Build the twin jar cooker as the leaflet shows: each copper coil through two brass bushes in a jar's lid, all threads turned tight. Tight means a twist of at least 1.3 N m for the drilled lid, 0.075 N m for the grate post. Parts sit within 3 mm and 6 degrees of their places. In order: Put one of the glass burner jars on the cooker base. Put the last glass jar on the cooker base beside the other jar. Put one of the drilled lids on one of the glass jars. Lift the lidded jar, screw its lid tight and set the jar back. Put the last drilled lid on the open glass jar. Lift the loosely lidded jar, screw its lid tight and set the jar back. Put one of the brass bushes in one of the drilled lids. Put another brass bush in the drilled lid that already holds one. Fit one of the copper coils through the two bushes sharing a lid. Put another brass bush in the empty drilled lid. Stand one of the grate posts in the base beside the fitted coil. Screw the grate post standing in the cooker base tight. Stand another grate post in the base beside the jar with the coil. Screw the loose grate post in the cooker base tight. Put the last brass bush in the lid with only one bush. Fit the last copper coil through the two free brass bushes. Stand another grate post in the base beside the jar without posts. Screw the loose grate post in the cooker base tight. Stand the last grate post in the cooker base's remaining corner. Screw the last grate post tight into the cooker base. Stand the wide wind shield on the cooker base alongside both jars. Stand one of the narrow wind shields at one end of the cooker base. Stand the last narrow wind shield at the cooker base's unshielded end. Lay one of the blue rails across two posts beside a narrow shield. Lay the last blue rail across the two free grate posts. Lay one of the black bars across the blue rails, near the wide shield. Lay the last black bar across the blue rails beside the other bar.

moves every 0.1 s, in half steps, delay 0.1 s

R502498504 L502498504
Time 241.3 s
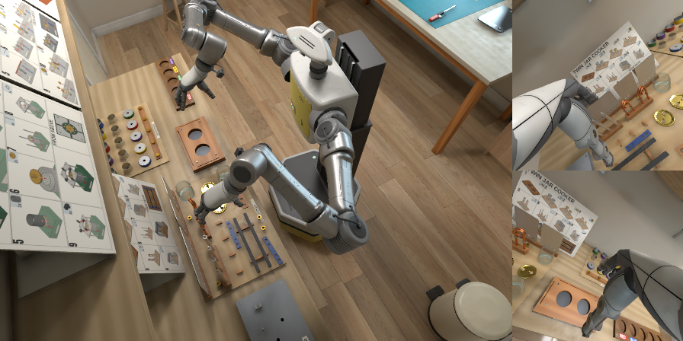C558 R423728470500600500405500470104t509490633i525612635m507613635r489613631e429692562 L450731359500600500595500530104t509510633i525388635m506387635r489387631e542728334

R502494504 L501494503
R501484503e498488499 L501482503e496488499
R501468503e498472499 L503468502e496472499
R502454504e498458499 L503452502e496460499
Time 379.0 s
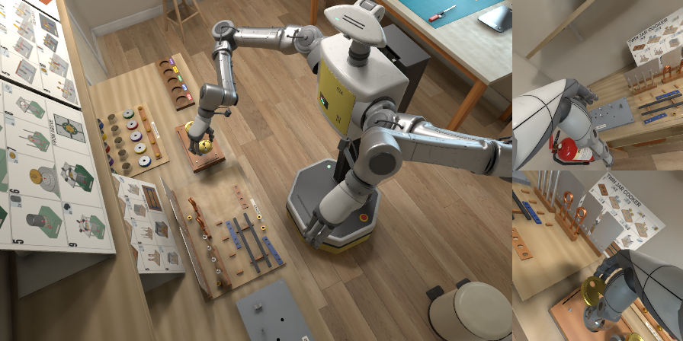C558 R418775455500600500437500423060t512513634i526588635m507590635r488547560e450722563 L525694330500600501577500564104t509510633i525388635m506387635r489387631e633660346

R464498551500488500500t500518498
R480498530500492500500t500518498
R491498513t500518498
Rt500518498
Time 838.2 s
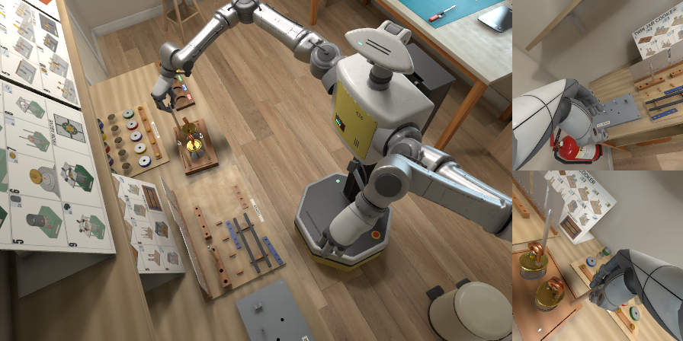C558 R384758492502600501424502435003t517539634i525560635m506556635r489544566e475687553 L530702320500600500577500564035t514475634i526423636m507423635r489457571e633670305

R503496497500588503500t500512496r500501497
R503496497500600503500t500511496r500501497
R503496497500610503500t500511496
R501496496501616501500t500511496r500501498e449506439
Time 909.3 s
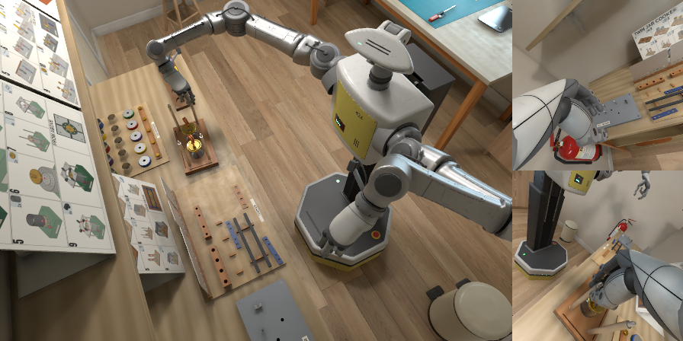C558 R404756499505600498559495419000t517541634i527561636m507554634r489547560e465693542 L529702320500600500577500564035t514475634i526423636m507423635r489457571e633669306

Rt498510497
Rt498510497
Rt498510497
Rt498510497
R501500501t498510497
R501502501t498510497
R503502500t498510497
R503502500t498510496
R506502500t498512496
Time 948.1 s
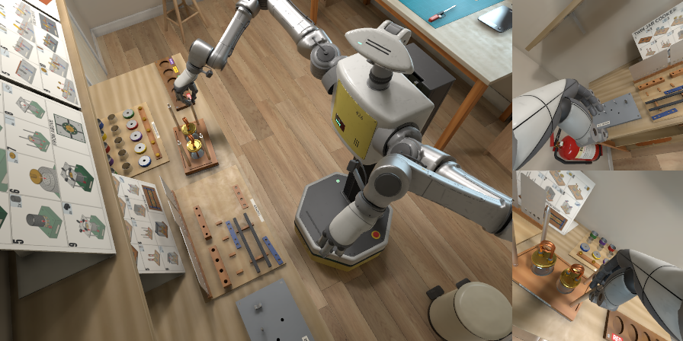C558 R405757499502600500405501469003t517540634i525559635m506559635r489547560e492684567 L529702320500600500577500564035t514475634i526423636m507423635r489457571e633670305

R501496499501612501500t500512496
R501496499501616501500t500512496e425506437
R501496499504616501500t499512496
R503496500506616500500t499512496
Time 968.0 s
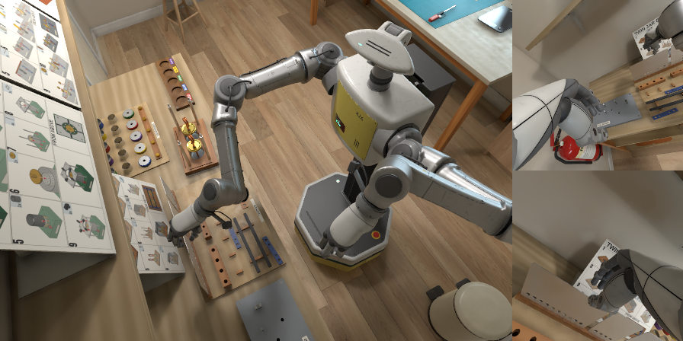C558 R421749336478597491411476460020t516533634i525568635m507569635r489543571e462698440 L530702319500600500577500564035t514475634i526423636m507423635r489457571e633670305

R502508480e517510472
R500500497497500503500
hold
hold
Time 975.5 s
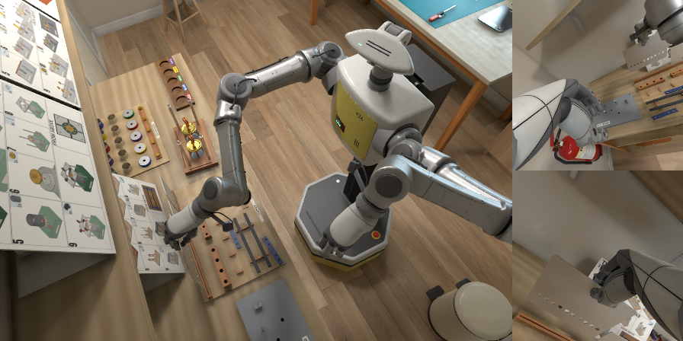C558 R422726332474596489412472461000t518547633i525560636m507561637r489544563e465685439 L530702319500600500577500564035t514475634i526423636m507423635r489457571e633670305

R489410552500502500500e491452537
R478444582e474462568
R474472602500502500500e464476589
R472494614501502499500e461490599
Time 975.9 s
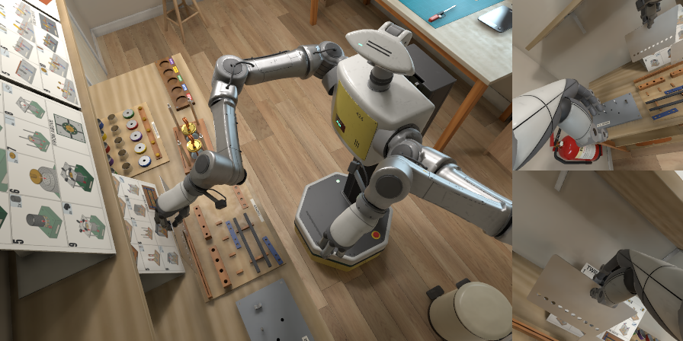C558 R419714343474596489412471462000t518547633i525560636m507561637r489544563e463678447 L530702319500600500577500564035t514475634i526423636m507423635r489457571e632670305

R472498614e466494598
R472500614501502499500e474496599
R473500612501504499500e481496598
R473500615
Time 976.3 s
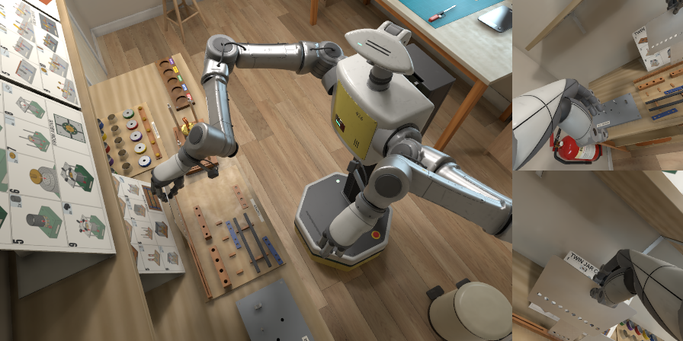C558 R413714366474596489412471463000t518547633i525560636m507561637r489544563e456676469 L530702320500600500577500564035t514475634i526423636m507423635r489457571e633670305

R472498614503502500500
R472500614504502498500
R472500614e502500595
R472500614501502499500e507498597
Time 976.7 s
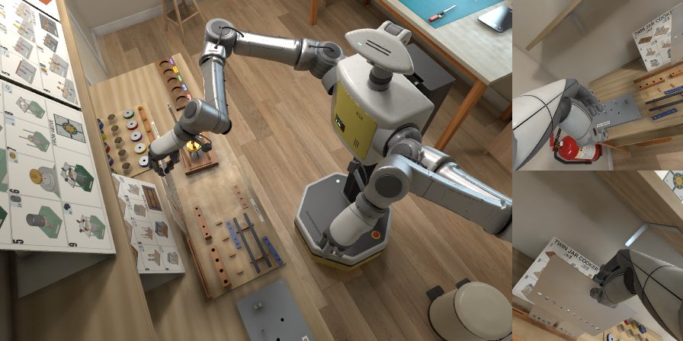C558 R407714388474596491411472464000t518547633i525560636m507561637r489544563e453676490 L530702320500600500577500564035t514475634i526423636m507423635r489457571e633670306

R472500614e512502596
R473498612501502499500e517504592
R473496612501502499500e521504588
R473498612501504499500e525504586
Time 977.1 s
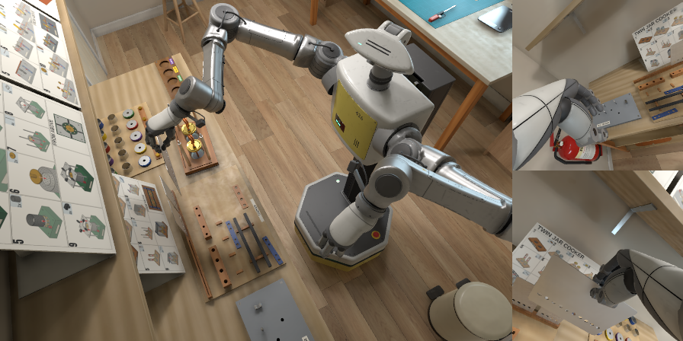C558 R400714414474596492410473465000t518547633i525560636m507561637r489544563e457676515 L530702320500600500577500564035t514475634i526423636m507423635r489457571e633670306

R473498612e529504585
R473498612e532506579
R473498612503502500500e536504577
R474496611
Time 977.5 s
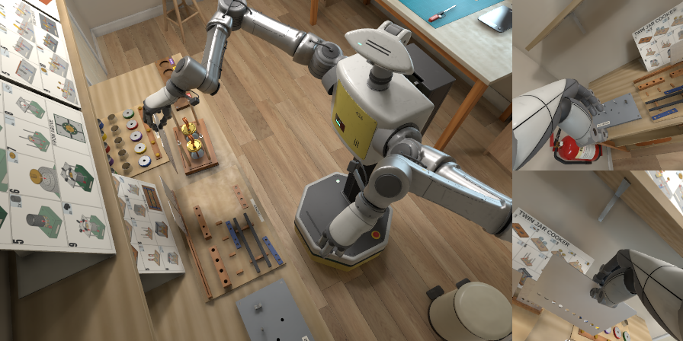C558 R394714437474596493410473466000t518547633i525560636m507561637r489544563e464677533 L530702320500600500577500564035t514475634i526423636m507423635r489457571e633670306

R474498611501502499500
R473502609
R475514604500504500500
R482546580
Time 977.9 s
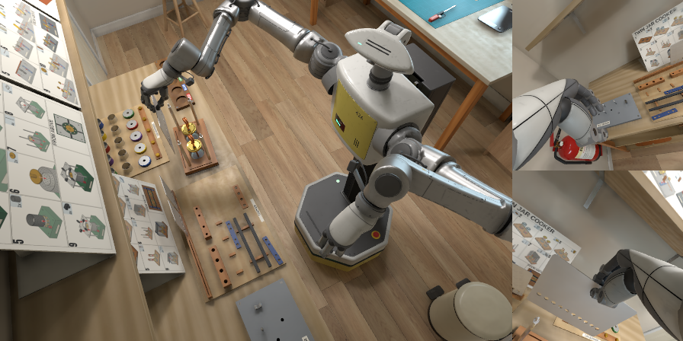C558 R389715456474596493409474467000t518547633i525560636m507561637r489544563e470678544 L530702320500600500577500564035t514475634i526423636m507423635r489457571e633670305

R489578552e513526528
R494602524e501530514
R499606507e490536502
R503606500e486540498
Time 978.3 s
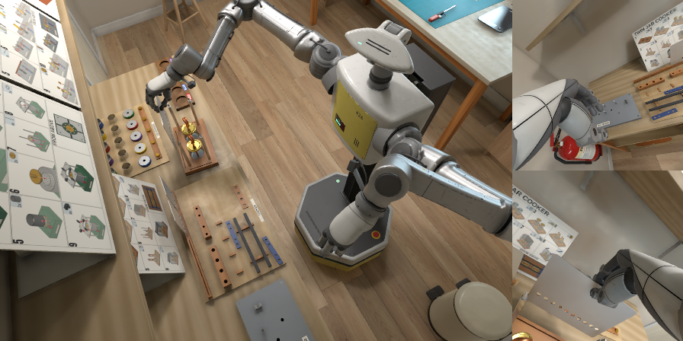C558 R387732466474596494409474468000t518547633i525560636m507560637r489544563e474683551 L530702320500600500577500564035t514475634i526423636m507423635r489457571e633670305

R504596498
R504572501
R503550503
R503522500
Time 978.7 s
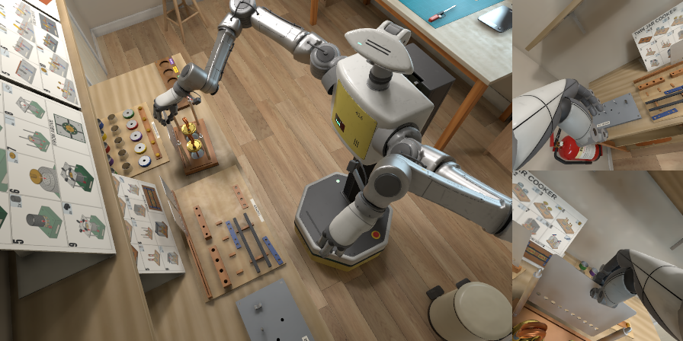C558 R387751466474596494409474468000t518547633i525560636m507560637r489544563e472692551 L529702320500600500577500564035t514475634i526423636m507423635r489457571e633670305

R503506500
R503496500
hold
hold
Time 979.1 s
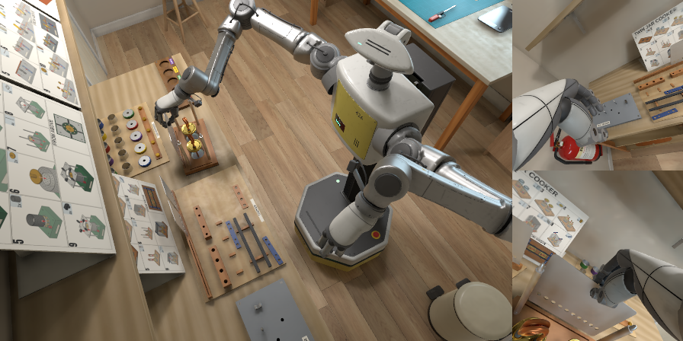C558 R387752466474596494409474468000t518547633i525560636m507560637r489544563e471692551 L530702320500600500577500564035t514475634i526423636m507423635r489457571e633670305

hold
hold
R501496499
hold
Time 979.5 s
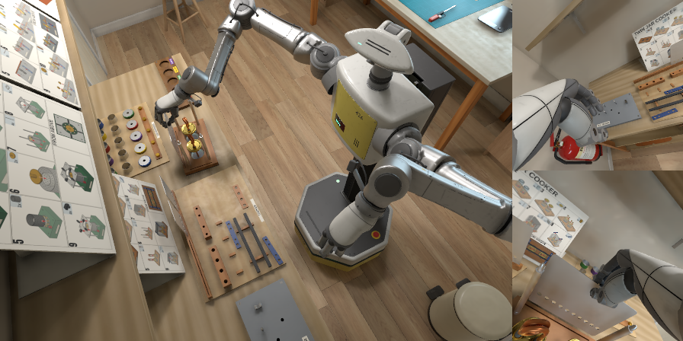C558 R387752466474596494409474468000t518547633i525560636m507560637r489544563e471692551 L530702320500600500577500564035t514475634i526423636m507423635r489457571e633670305

hold
hold
R507504501506500502500
R510512501510500506500
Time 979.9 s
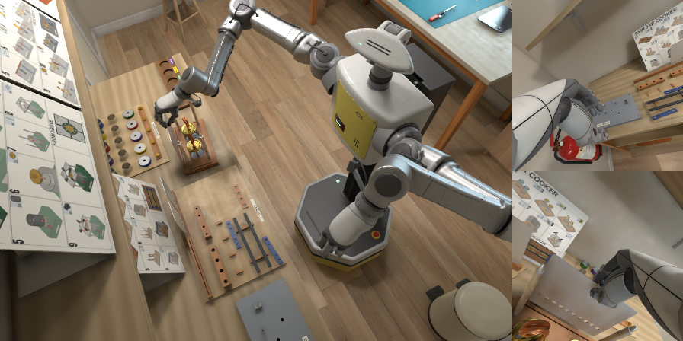C558 R387752466474596495409474468000t518547633i525560636m507561637r489544563e471693550 L530702320500600500577500564035t514475634i526423636m507423635r489457571e633670305

R510514501510502506500
R506510500507502504500
R504506498
R503504500
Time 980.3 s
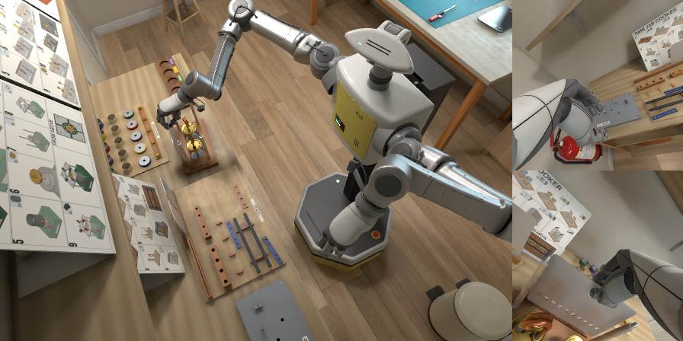C558 R388755466471596501410473467000t518547633i525560636m507561637r489544563e470694549 L530702320500600500577500564035t514475634i526423636m507423635r489457571e633670305

R503504503
hold
R501500501
R500500500
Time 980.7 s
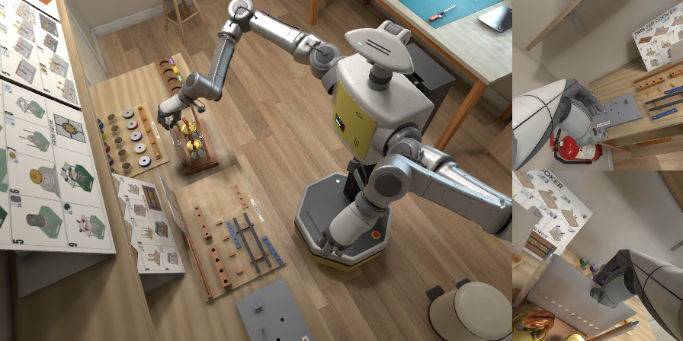C558 R388756466471596501410473467000t518547633i525560636m507561637r489544563e470695549 L530702320500600500577500564035t514475634i526423636m507423635r489457571e633670305

R499502499
hold
R504500501
R509502502
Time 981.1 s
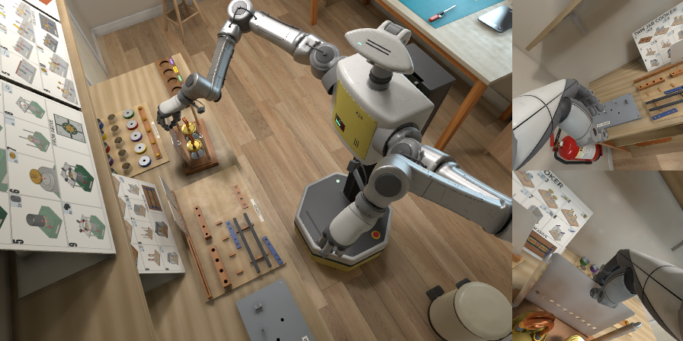C558 R387757466471596501410473467000t518547633i525560636m507561637r489544563e470695549 L529702320500600500577500564035t514475634i526423636m507423635r489457571e633670305

R509502502
R506500502
R501502501
R499504501
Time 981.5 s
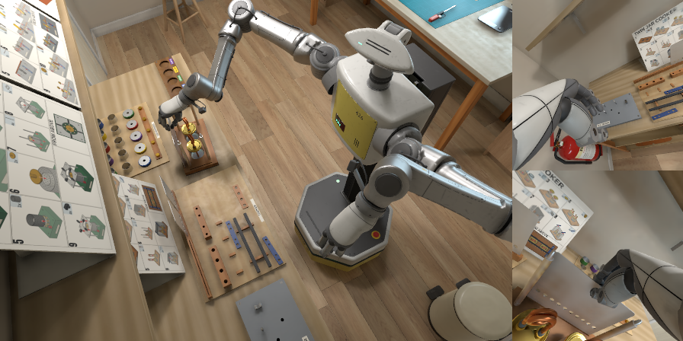C558 R388757466471596501410473467000t518547632i525560636m507561637r489544563e470695549 L530702320500600500577500564035t514475634i526423636m507423635r489457571e633670305

hold
hold
hold
R501494501
R501484501
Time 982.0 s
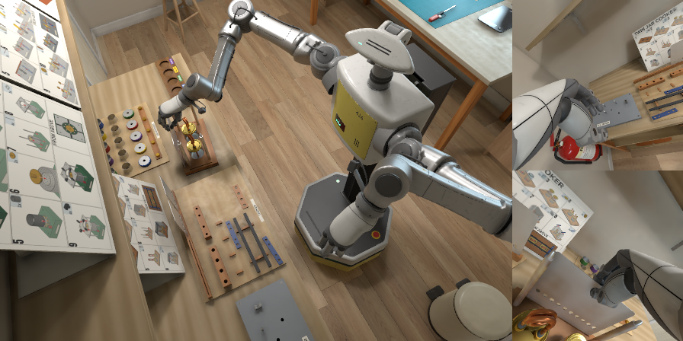C558 R388757466471596501410473467000t518547632i525560636m507561637r489544563e470695549 L530702320500600500577500564035t514475634i526423636m507423635r489457571e633670305

R501478501
R503476500
hold
hold
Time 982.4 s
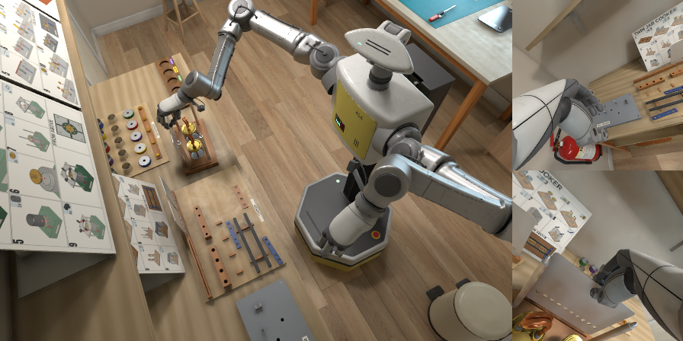C558 R388754466471596501410473467000t518547632i525560636m507561637r489544563e470694550 L530702320500600500577500564035t514475634i526423636m507423635r489457571e633670305

hold
hold
R501500501506500502500
R500504503510500504500
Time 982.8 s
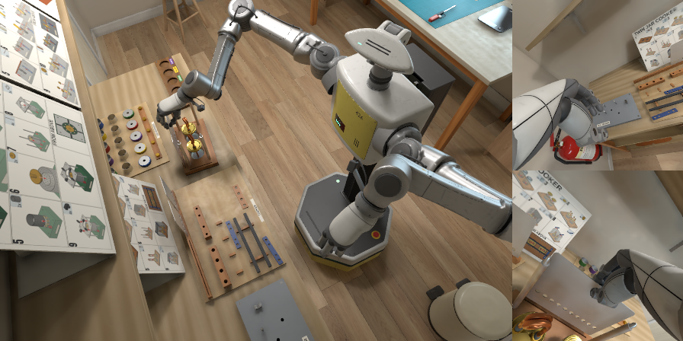C558 R388754466471596502410473467000t518547632i525560636m507561637r489544563e470694549 L529702320500600500577500564035t514475634i526423636m507423635r489457571e633670305

hold
hold
R501498501
hold
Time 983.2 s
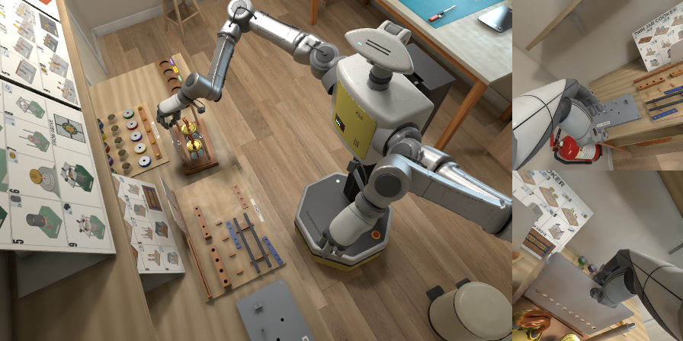C558 R387755466470595505410473466000t518547632i525560636m507561637r489544563e469694549 L529702320500600500577500564035t514475634i526423636m507423635r489457571e633670305

hold
hold
R503498500501502501500
R506500500
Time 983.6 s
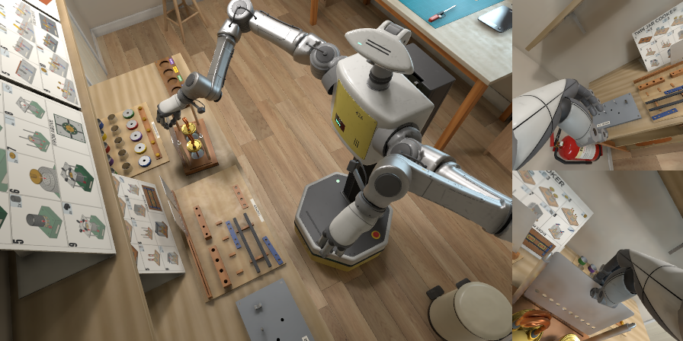C558 R387755466469595505410473466000t518547632i525560636m507561637r489544563e469694548 L530702320500600500577500564035t514475634i526423636m507423635r489457571e633670305

R506502500
hold
R501500501
R501502501
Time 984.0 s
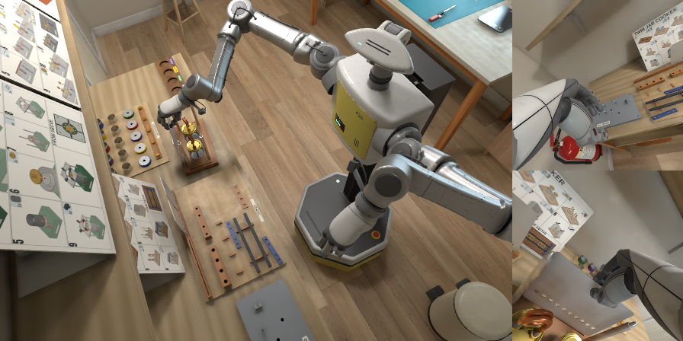C558 R388756466469595506410473466000t518547632i525560636m507561637r489544563e469695548 L530702320500600500577500564035t514475634i526423636m507423635r489457571e633670305

R503502500
R503502500
R503504500
R501504501e495500493
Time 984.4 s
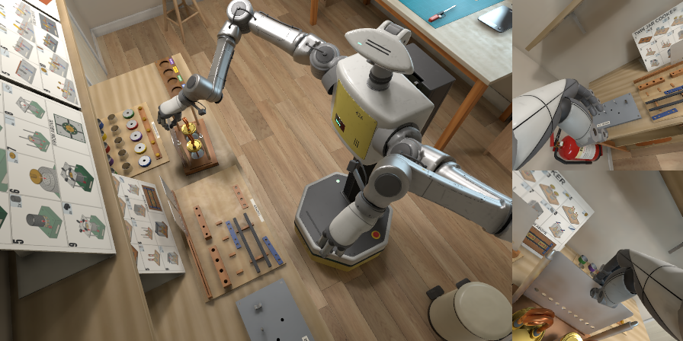C558 R388757466469595506410473466000t518547632i525560636m507561637r489544563e469695548 L530702320500600500577500564035t514475634i526423636m507423635r489457571e633670305

R501504501e497496495
R501506501
hold
hold
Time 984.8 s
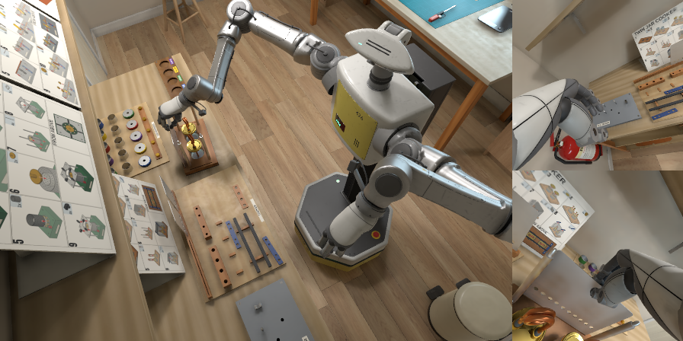C558 R388757466469595506410472466000t518547632i525560636m507561637r489544563e469695548 L530702320500600500577500564035t514475634i526423636m507423635r489457571e633670305

hold
R503490503
R503478503
R501478501
hold
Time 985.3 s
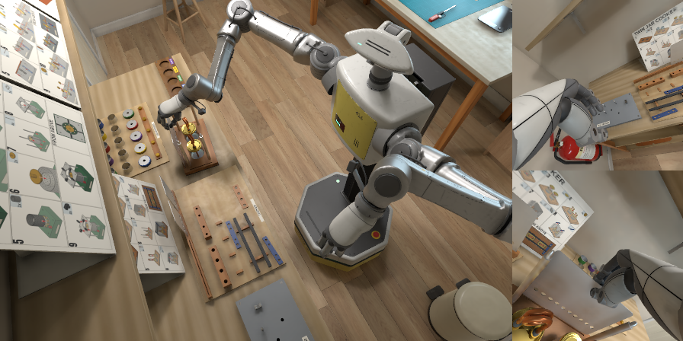C558 R388755466469595506410473466000t518547632i525560636m507561637r489544563e469694548 L529702320500600500577500564035t514475634i526423636m507423635r489457571e632670305

hold
hold
R504496498507500501500
R504494496513500501500
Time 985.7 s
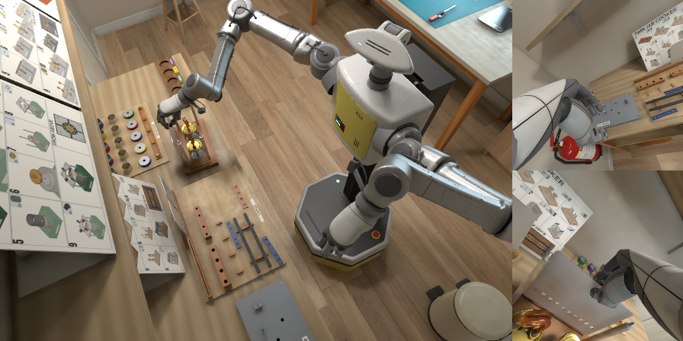C558 R388755466469595507410473466000t518547632i525560636m507561637r489544563e469693548 L530702320500600500577500564035t514475634i526423636m507423635r489457571e633670305

R504498496511500502500
R501502499
R503502500
hold
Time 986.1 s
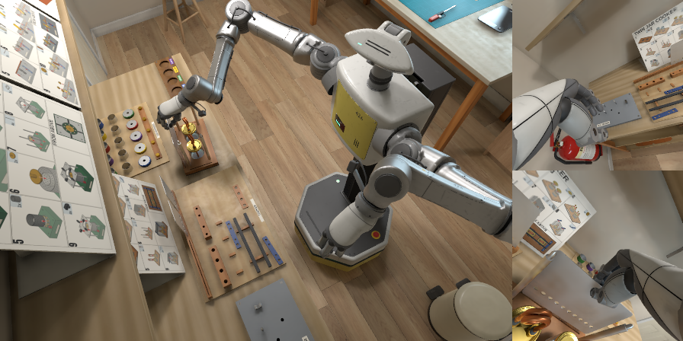C558 R388755466468594512410474465000t518547632i525560636m507561637r489544563e468694546 L529702320500600500577500564035t514475634i526423636m507423635r489457571e633670305

hold
hold
R501498501
hold
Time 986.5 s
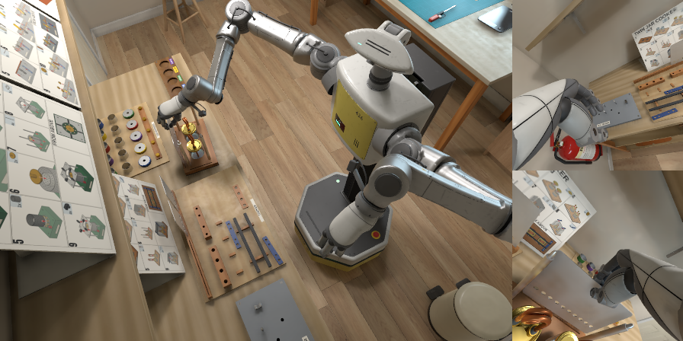C558 R388755466468594512410474465000t518547632i525560636m507561637r489544563e468694546 L530702320500600500577500564035t514475634i526423636m507423635r489457571e633670305

hold
hold
hold
R501498501
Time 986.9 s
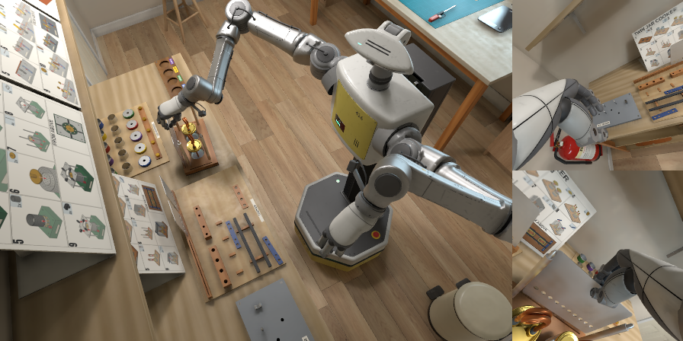C558 R388755466468594512410474465000t518547632i525560636m507561637r489544563e468694546 L530702320500600500577500564035t514475634i526423636m507423635r489457571e633670305

hold
R501498499
R501498499
hold
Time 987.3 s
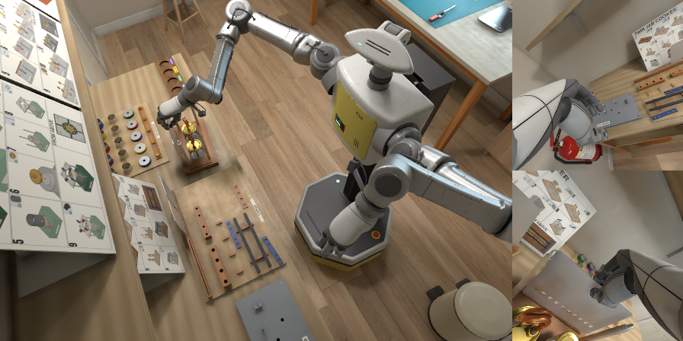C558 R387756466468594512410474465000t518547632i525560636m507561637r489544563e468694546 L530702320500600500577500564035t514475634i526423636m507423635r489457571e633670305

R501500501
R503500503
R504502501
hold
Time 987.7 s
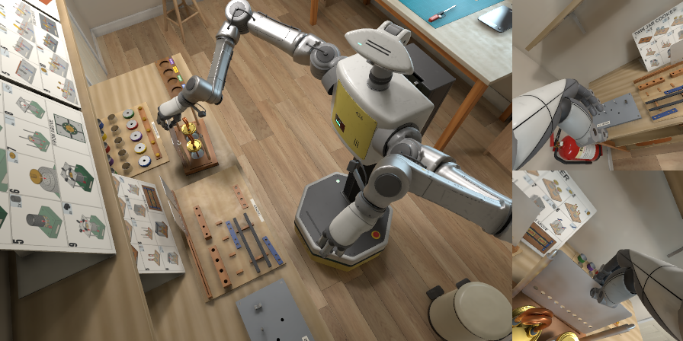C558 R387756466468594512410474465000t518547632i525560636m507561637r489544563e467694546 L530702320500600500577500564035t514475634i526423636m507423635r489457571e633670305

hold
R501498501
hold
hold
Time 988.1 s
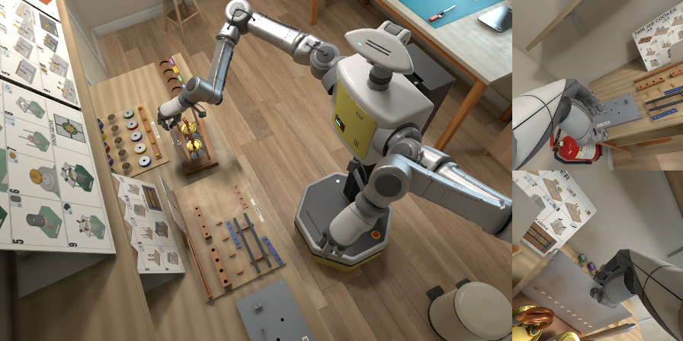C558 R388757466468594512410474465000t518547632i525560636m507561637r489544563e467694546 L530702320500600500577500564035t514475634i526423636m507423635r489457571e633670305

R505500494499500499500
R509502490
R509504492496500499500
R506504500494500500500
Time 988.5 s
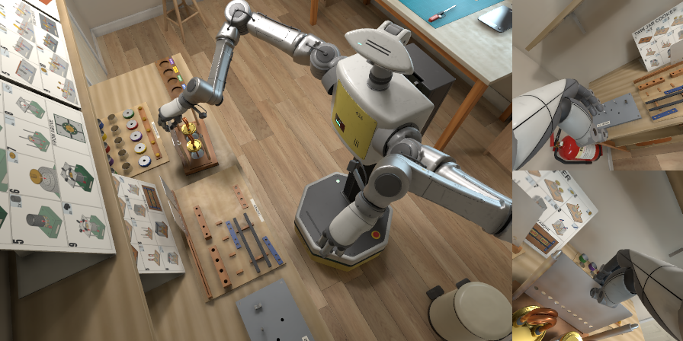C558 R388757464469594511410475465000t518547632i525560636m507561637r489544563e467695545 L530702320500600500577500564035t514475634i526423636m507423635r489457571e633670305

R502506507493500499500
R499508510494500498500
R499512510
R500514506
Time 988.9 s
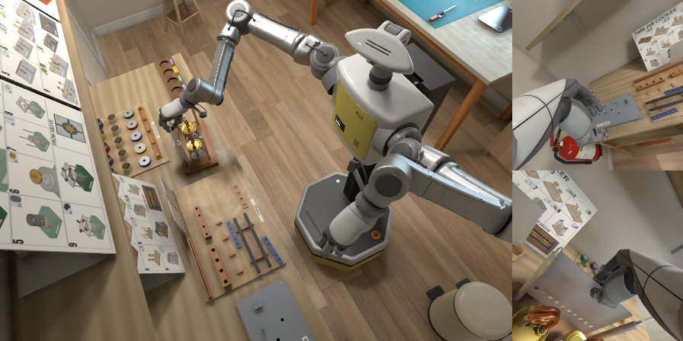C558 R388760465470595507410474466000t518547632i525560636m507561637r489544563e468696547 L530702320500600500577500564035t514475634i526423636m507423635r489457571e633670305

R501514501
R503510500
hold
hold
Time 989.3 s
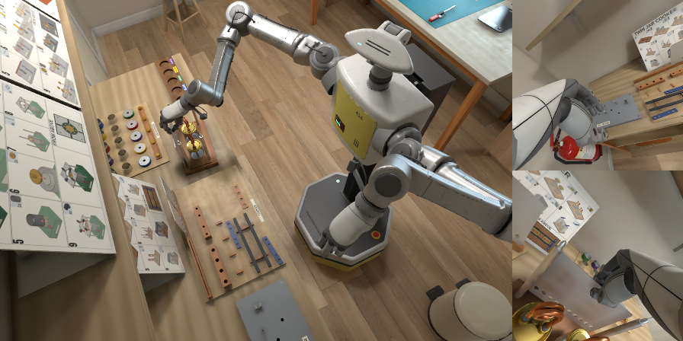C558 R388762466470595507410474466000t518547632i525560636m507561637r489544563e468697547 L530702320500600500577500564035t514475634i526423636m507423635r489457571e633670305

R501498501
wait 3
Rt501504499i500497499m500499500
Rt500501500i500499500m500499500
Rt500499500i500501500m500501500
hold
Rt500499500i500501500m500501500
Rt500499500i500501500m500501500
Rt499495500i499505500m500505500
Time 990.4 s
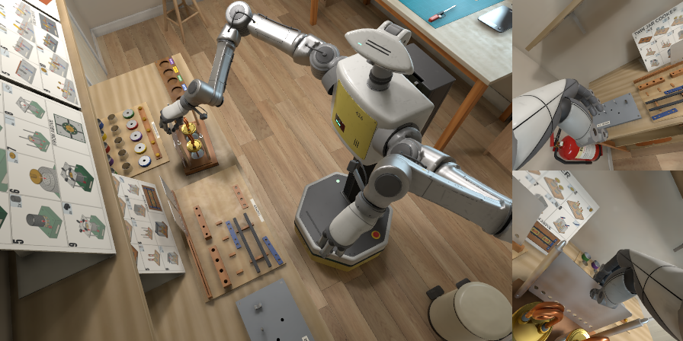C558 R388762466470595507410474466001t518545633i525562636m507563638r489544563e468697547 L530702320500600500577500564035t514475634i526423636m507423635r489457571e633670305

Rt498490501i500507500m500508499r500499504
Rt498490501m500506498r500499506
Ri501502499m500502498r500499506
Rr500500504
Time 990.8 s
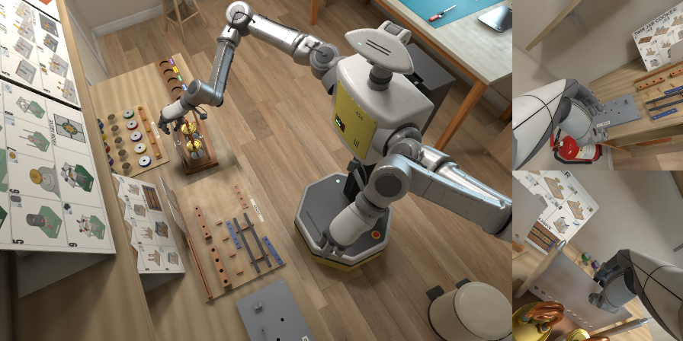C558 R388762466470595507410474466018t516535634i525569636m507569636r489543568e468697547 L530702320500600500577500564035t514475634i526423636m507423635r489457571e633670305

Rt500498501r500500503
hold
hold
R503492500
R503480500
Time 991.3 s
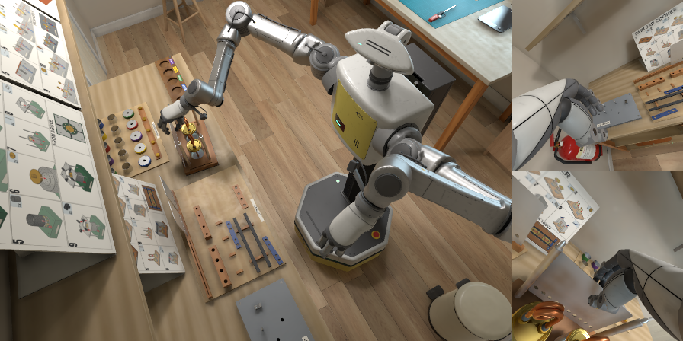C558 R388762466470595507410474466020t516533635i526568635m507569635r489543571e468697547 L530702320500600500577500564035t514475634i526423636m507423635r489457571e633670305

R501468501
R501460501
R501466501
R503480500
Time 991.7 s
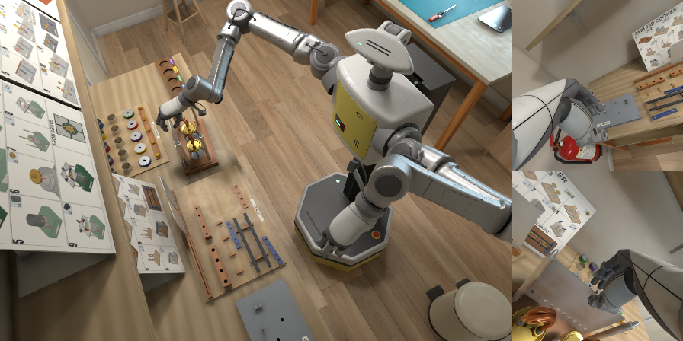C558 R388756466470595507410474466020t516533635i526568635m507569635r489543571e468695547 L530702320500600500577500564035t514475634i526423636m507423635r489457571e633670305

hold
hold
hold
R502486486497498500500e494490489
R504472469
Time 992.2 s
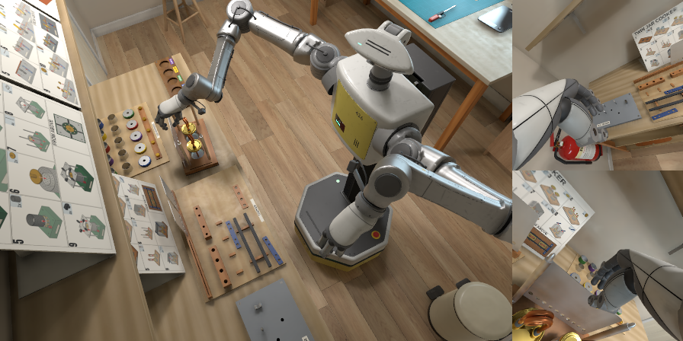C558 R388755466470595507410474466020t516533635i526568635m507569635r489543571e469694548 L530702320500600500577500564035t514475634i526423636m507423635r489457571e633670305

R505454446496498499500
R505450427496496499500
R505456413494496498500
R505470403494496498500
